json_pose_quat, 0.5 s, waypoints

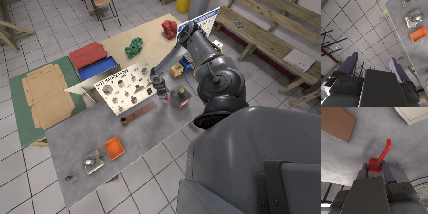R 214 -512 866, -25 1 -97, -2 -100 0, 40. L 423 358 1284, 0 0 -100, 0 -100 0, 94. Base. Head -79 66. Camera 171 -59 1716, 8 -40 -91, -98 -19 0
{"right": {"position": [0.214, -0.512, 0.866], "rotation": [0.002, -0.992, 0.008, 0.124], "gripper": 0.040}, "left": {"position": [0.423, 0.358, 1.284], "rotation": [0.000, 1.000, 0.000, 0.000], "gripper": 0.094}, "base": [0.000, 0.000, 0.000], "head": [-1.381, 1.147]}

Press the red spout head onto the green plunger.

{"right": {"position": [0.207, -0.516, 0.981], "rotation": [0.015, -0.984, -0.148, 0.101], "gripper": 0.030}, "left": {"position": [0.424, 0.358, 1.284]}}
